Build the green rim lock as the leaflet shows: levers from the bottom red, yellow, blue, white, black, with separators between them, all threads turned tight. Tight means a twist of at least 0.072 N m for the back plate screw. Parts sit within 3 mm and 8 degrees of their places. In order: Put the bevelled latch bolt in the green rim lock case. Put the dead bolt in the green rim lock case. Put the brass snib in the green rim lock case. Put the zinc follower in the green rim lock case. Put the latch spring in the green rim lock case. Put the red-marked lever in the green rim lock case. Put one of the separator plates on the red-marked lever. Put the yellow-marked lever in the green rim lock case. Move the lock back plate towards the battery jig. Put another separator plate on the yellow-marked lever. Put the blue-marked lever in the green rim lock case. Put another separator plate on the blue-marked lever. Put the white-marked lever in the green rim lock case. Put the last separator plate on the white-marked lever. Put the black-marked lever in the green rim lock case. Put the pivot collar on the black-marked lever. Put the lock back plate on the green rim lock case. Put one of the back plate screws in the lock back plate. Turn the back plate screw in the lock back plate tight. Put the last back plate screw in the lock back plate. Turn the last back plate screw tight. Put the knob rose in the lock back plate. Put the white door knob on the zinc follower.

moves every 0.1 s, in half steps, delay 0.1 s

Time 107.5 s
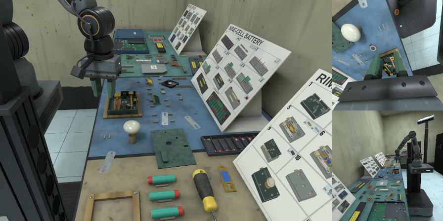C531 R462577395500600501401500510030e400469409

B439500504
B439500504
B443500504
B450500504
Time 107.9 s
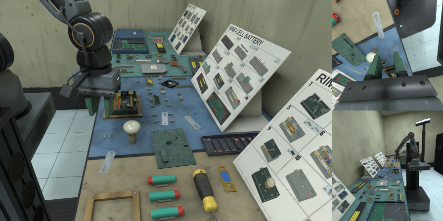C531 R466577370500600501400500509030e404469384

B459500503
B471500502
B483500500
hold
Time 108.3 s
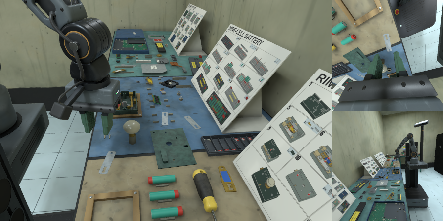C531 R469577354500600501400500508030e407469366

hold
hold
hold
R500510500
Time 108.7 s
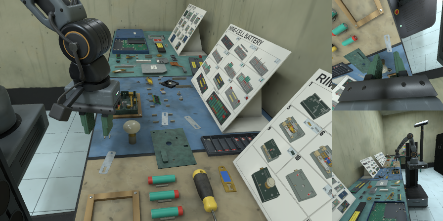C531 R469577354500600501400500508030e408469364

R499524503
R499540503
R501552504
R501554504
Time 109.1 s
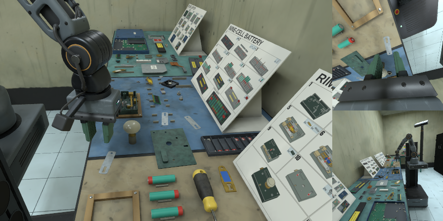C531 R469583354500600501400500508030e412470363

R499552503499498498500
R499538503
R499522503
hold
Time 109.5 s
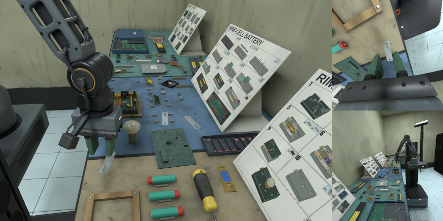C531 R469593355500600500400500508030e421474362

R500502500
hold
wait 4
R502512506
R503524512498500501500
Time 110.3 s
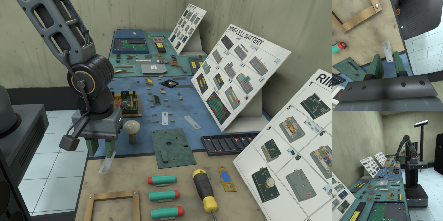C531 R469594355501600500400500508030e422474362

R504534517
R504540519
R502536513
R499526506
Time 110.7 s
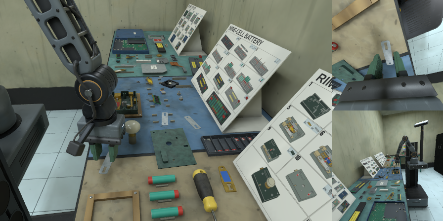C531 R470601359500600499400500508030e429477363

R498520501
R500518500
R500512500
hold
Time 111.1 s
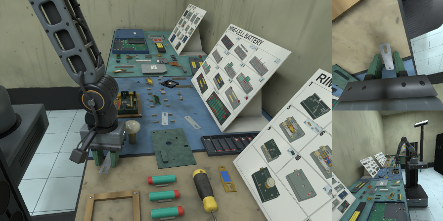C531 R470606359500600500400500508030e434480363

hold
R500504500501502502495
hold
hold
